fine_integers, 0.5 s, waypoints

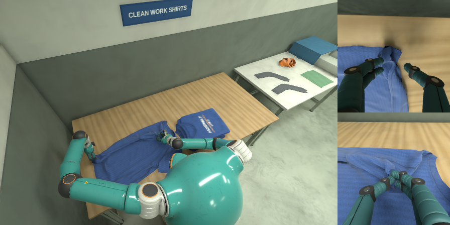R 478 -25 37, 79 16 -59, 20 -98 0, 0, tips 0 -6 146, 12 2 147, -12 6 147. L 528 447 83, 6 0 -100, 100 -6 6, 44, tips 0 31 146, 12 -30 147, -12 -30 147. Base. Camera -116 265 1099, 55 -34 -76, -48 -88 4
47819,-2490,3719,-27028,-2717,-13815,0,0,-553,14603,1152,166,14675,-1152,558,14742,52837,44661,8284,22507,21275,715,4413,0,3114,14588,1151,-2994,14683,-1151,-3024,14670,0,0,0

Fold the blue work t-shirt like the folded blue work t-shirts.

47842,-2516,3701,-27029,-2710,-13813,0,0,2325,12718,1151,-2089,13357,-1151,-1823,13450,52043,45862,6318,22867,21901,-285,2616,0,2487,14571,1151,-2352,14679,-1151,-2402,14652,1,5,2
